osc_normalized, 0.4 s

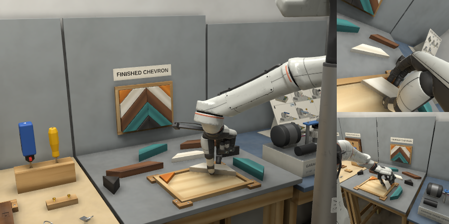R 507 247 35, 14 -7 -99, 90 -41 16, 40, tips 22 34 177, 34 96 178, 8 95 177, -15 60 79, -31 59 72. Base. Camera -673 541 533, 96 -11 -24, -12 -99 -3

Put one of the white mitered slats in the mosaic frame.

[-0.001, 0.000, 0.016, 0.000, 0.000, 0.000, 0.28, 0.000, -0.029, -0.005, 0.000, 0.024, 0.000, 0.000, 0.024, 0.000, 0.000, 0.000, 0.000, 0.000, 0.000, 0.000, 0.000, 0.000, 0.000]
